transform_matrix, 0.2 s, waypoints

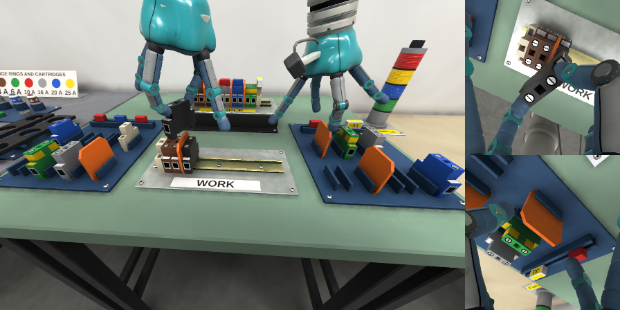R 477 -117 83, 2 -24 -97, 100 6 1, 68, tips 0 -40 123, 92 0 112, 0 41 124, -92 0 112. L 402 125 119, 6 23 -97, 94 -34 -2, 33, tips 0 22 122, 77 0 122, 0 -24 122, -82 0 120. Base. Head 7 36. Camera 164 11 206, 80 10 -59, 13 -99 0
right matrix: -0.052 0.998 0.018 0.477 0.970 0.055 -0.238 -0.117 -0.239 0.005 -0.971 0.083; gripper: 0.068; thumb: 0.000 -0.040 0.123; index: 0.092 0.000 0.112; middle: 0.000 0.041 0.124; ring: -0.092 0.000 0.112
left matrix: 0.334 0.941 0.061 0.402 0.912 -0.338 0.233 0.125 0.240 -0.022 -0.971 0.119; gripper: 0.033; thumb: 0.000 0.022 0.122; index: 0.077 0.000 0.122; middle: 0.000 -0.024 0.122; ring: -0.082 0.000 0.120
base: 0.000 0.000 0.000
head: 0.130 0.628

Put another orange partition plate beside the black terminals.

right matrix: -0.050 0.999 0.017 0.481 0.970 0.053 -0.239 -0.128 -0.240 0.005 -0.971 0.081; index: 0.096 0.000 0.108; ring: -0.096 0.000 0.109
left matrix: 0.091 0.996 -0.001 0.407 0.967 -0.088 0.241 0.098 0.240 -0.023 -0.971 0.104; gripper: 0.018; thumb: 0.000 -0.009 0.101; middle: 0.000 0.021 0.082; ring: -0.085 0.000 0.117
